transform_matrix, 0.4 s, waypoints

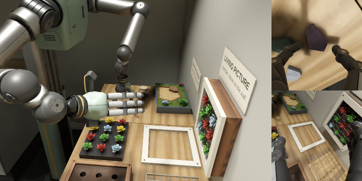R 464 -472 355, 56 74 -37, 81 -41 42, 126, tips 0 -75 145, 23 74 147, 0 74 147, -23 74 147. L 361 -7 49, 2 2 -100, -73 -68 -3, 62, tips 0 41 145, 23 -102 129, 0 -39 147, -23 -102 129. Base. Camera 600 -1016 721, -14 86 -49, 98 17 1
right matrix: -0.164 0.812 0.561 0.464 0.532 -0.405 0.743 -0.472 0.830 0.420 -0.365 0.355; gripper: 0.126; thumb: 0.000 -0.075 0.145; index: 0.023 0.074 0.147; middle: 0.000 0.074 0.147; ring: -0.023 0.074 0.147
left matrix: 0.680 -0.733 0.024 0.361 -0.733 -0.680 0.017 -0.007 0.004 -0.029 -1.000 0.049; gripper: 0.062; thumb: 0.000 0.041 0.145; index: 0.023 -0.102 0.129; middle: 0.000 -0.039 0.147; ring: -0.023 -0.102 0.129
base: 0.000 0.000 0.000

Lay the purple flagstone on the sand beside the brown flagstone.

right matrix: -0.166 0.811 0.561 0.464 0.533 -0.405 0.743 -0.472 0.830 0.422 -0.365 0.355
left matrix: 0.682 -0.731 0.024 0.359 -0.732 -0.682 0.016 -0.007 0.005 -0.029 -1.000 0.034; gripper: 0.057; thumb: 0.000 0.039 0.145; middle: 0.000 -0.035 0.147
base: -0.001 0.000 0.000
